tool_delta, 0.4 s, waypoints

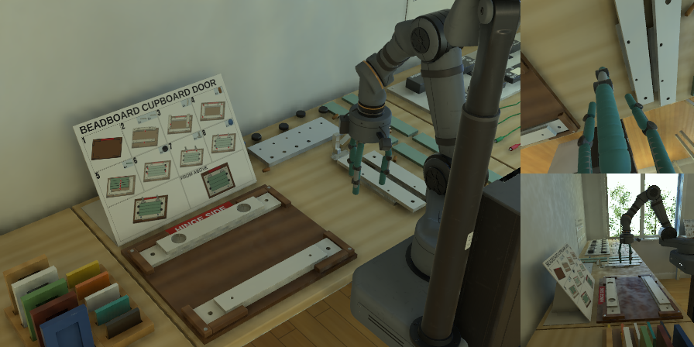R 259 1051 1452, 0 100 -1, 49 1 87, 79. Base. Camera 1906, 0 58 82, 100 0 0

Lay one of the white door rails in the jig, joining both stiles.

R484601511499500544500
